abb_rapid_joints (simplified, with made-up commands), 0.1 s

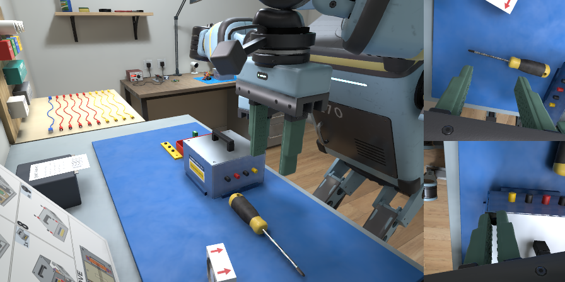R joints 132 10 -88 101 -79 91 -18, 424 28 110, 0 1 -100, 95 32 0, 8. L joints 141 37 -91 83 -75 103 -131, 561 224 202, 0 0 -100, 2 -100 0, 50. Torso joints 358. Base. Camera 779 472 365, -42 -81 -40, -88 47 -1
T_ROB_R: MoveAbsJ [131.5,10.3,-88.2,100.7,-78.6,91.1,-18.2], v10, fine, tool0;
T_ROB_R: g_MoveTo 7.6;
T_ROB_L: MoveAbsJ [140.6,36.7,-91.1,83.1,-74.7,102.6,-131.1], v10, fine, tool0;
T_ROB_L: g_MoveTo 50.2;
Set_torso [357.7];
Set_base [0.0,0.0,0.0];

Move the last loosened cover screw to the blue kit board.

T_ROB_R: MoveAbsJ [130.0,10.5,-86.2,100.7,-80.0,93.2,-47.0], v80, fine, tool0;
T_ROB_R: g_MoveTo 0.0;
T_ROB_L: MoveAbsJ [140.6,36.5,-91.1,83.0,-74.7,102.6,-131.1], v10, fine, tool0;
Set_base [0.2,-0.1,0.0];
